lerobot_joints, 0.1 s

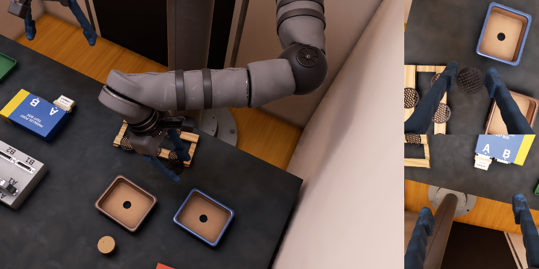R joints 115 47 -105 126 -105 100 -151, 399 -175 246, 0 0 -100, 26 -96 0, 124. L joints 79 22 -89 89 122 -141 25, 551 163 100, 4 43 -90, 100 -8 1, 44. Camera 885 284 898, -47 -10 -87, -32 94 6
{"right_j1.pos": 115.4, "right_j2.pos": 47.2, "right_j3.pos": -105.1, "right_j4.pos": 126.1, "right_j5.pos": -104.8, "right_j6.pos": 100.2, "right_j7.pos": -150.5, "right_grip.pos": 100, "left_j1.pos": 78.9, "left_j2.pos": 22.2, "left_j3.pos": -88.9, "left_j4.pos": 89.2, "left_j5.pos": 121.8, "left_j6.pos": -140.5, "left_j7.pos": 25.5, "left_grip.pos": 35}

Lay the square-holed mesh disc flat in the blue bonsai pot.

{"right_j1.pos": 115.4, "right_j2.pos": 47.2, "right_j3.pos": -105.1, "right_j4.pos": 126.1, "right_j5.pos": -104.7, "right_j6.pos": 100.2, "right_j7.pos": -150.5, "right_grip.pos": 100, "left_j1.pos": 75.5, "left_j2.pos": 23.2, "left_j3.pos": -85.2, "left_j4.pos": 83.1, "left_j5.pos": 112.0, "left_j6.pos": -141.3, "left_j7.pos": 12.3, "left_grip.pos": 32}
